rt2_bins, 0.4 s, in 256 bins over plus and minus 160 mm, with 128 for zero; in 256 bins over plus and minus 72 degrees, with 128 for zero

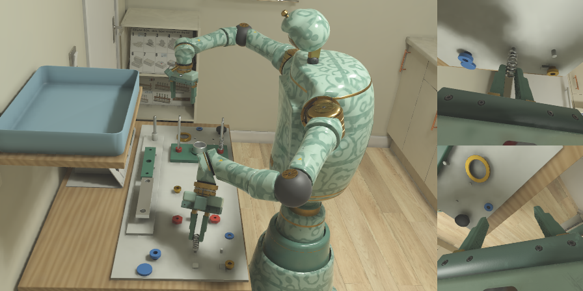R 480 -346 143, -1 -1 -100, 86 -51 0, 84. L 427 428 67, 16 55 -82, -96 26 -1, 18. Base. Camera 474 1469 964, -7 -86 -50, -100 5 7

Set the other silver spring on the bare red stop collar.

0 128 128 128 128 128 128 60 131 86 164 128 128 111 236 128 128 128
